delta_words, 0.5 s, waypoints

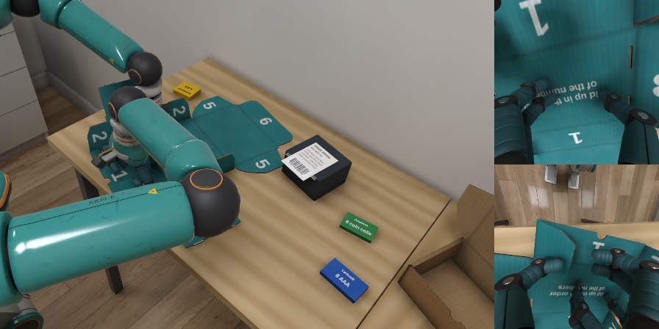R -211 728 653, -15 98 13, -76 -20 62, 37, tips 0 -26 130, 12 28 131, -12 28 131. L -171 750 769, 1 100 0, -31 0 95, 67, tips 0 41 145, 12 -49 146, -12 -37 146. Base. Camera 768, 6 71 70, 100 -8 0

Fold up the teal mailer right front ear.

R right 6 up 8 near 7 tipnear 2 tipright 3 open 4t500496501i500500500m500499500 L left 2 down 12 away 2 tipaway 0 close 3t500499501i500505501m500497501 B500500500
